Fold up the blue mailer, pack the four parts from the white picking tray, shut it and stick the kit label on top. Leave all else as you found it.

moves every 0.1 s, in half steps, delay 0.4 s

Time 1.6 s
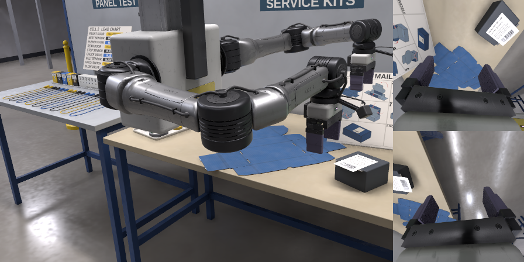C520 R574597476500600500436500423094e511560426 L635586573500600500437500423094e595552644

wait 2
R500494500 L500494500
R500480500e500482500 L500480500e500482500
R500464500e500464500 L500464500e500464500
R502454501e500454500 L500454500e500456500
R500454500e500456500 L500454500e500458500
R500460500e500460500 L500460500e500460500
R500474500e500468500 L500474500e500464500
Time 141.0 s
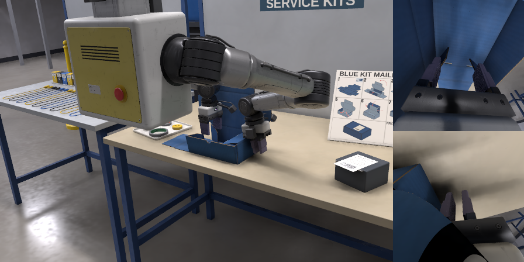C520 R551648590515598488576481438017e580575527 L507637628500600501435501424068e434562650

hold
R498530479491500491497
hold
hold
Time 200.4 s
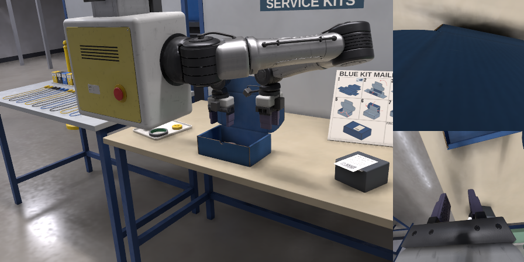C520 R556614564500600500564500577039e595539498 L516628625500600500577500436069e445554648

L417504583500502500497e412490506
L429502593500504500500e427488502
L441500603500506500500e445492500
L455500609500508500500
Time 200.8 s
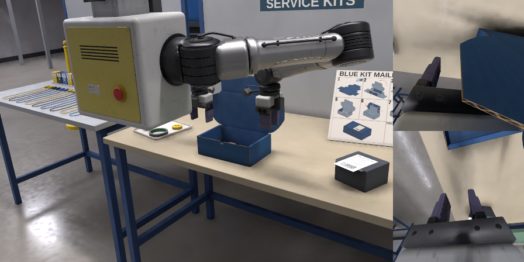C520 R556614564500600500564500577039e595539498 L495628640500600500577500436069e423551653

L464500613500508500496
L467508612500508500500
L467520608502508501500
L463542591e514522498
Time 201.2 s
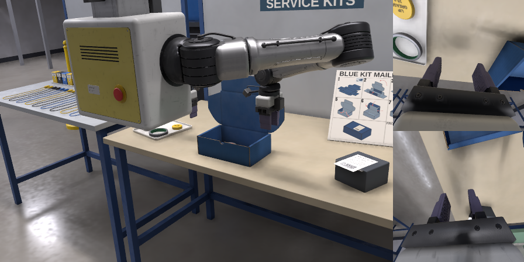C520 R556614564500600500564500577039e595540498 L480628662500600500575500433066e407549654

L463558571500502500500e517528497
L470556548
L481542529
L492522512
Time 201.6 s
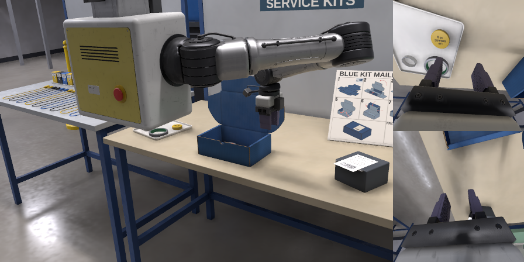C520 R556614564500600500564500577039e595540498 L473631686500600500571500429062e405551654

hold
L500500500502500501500
hold
L500504500
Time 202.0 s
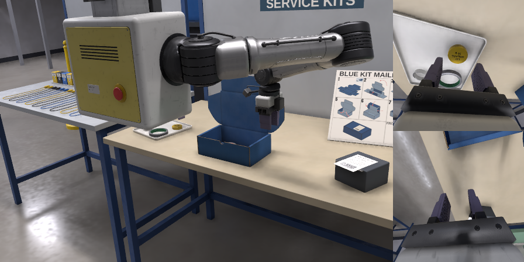C520 R556614564500600500564500577039e595539498 L467642695500600499570499429062e408557653

L500518500
L501534498
L501542498
L502542501
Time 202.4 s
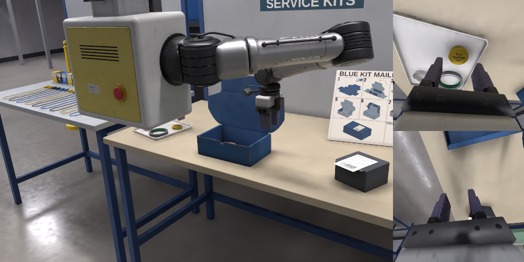C520 R556614564500600500564500577039e595539498 L467642695500600500570500429062e408558653

L500536500
L500526500
L500512500
hold
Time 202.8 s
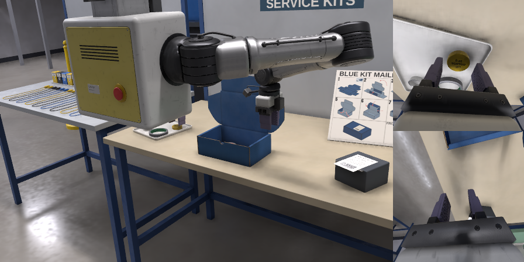C520 R556614564500600500564500577039e595539498 L467649695500600500570500429062e410562652

L500500500
L500500500500500500479
hold
hold
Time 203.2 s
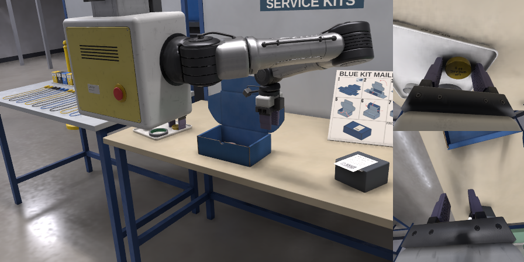C520 R556614564500600500564500577039e595539498 L467654695500600500570500429062e412565651

hold
hold
hold
hold
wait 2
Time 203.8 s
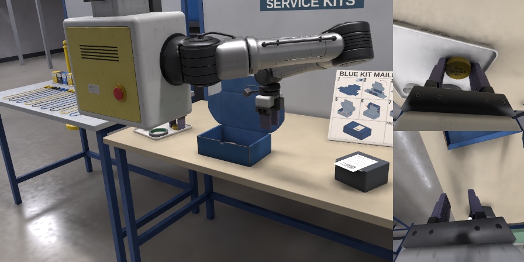C520 R556614564500600500564500577039e595539498 L467654695500600500570500429049e412565651

hold
L500476500
L500446500
L501416498e471446511
L503402488e466440511
L515414456e466446507
L527438420e471460502
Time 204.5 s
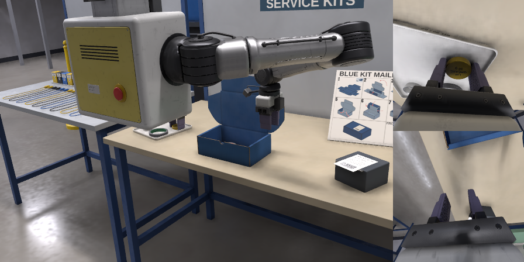C520 R556614564500600500564500577039e595539498 L467652695500600500570500429048e412564652

L537468398e487474501
L541490389e502488501
L544502384e513496501
L544502384e523504502
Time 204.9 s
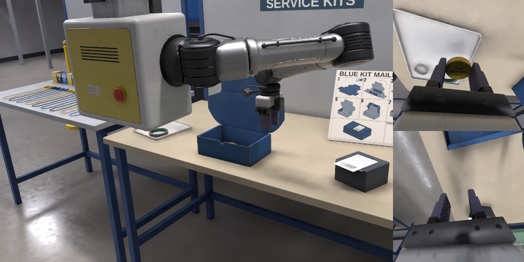C520 R556614564500600500564500577039e595540498 L468633691500600500570500429048e404553653

L548502388e539506502
L554502390500498500500e552508501
L561504394500496500500e564508500
L568504399498494499500e576510497
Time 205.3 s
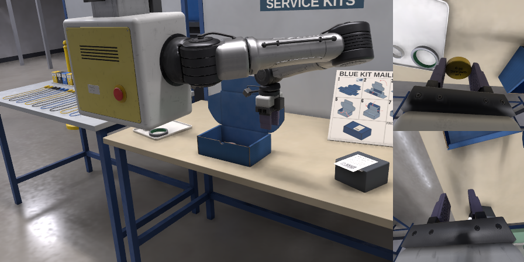C520 R556614564500600500564500577039e595539498 L477629667500600500570500429048e404549654

L573504401498492499500e587516491
L576504405500492500500e594516485
L576504409500494500500e592518480
L570502418500494500500e588516476
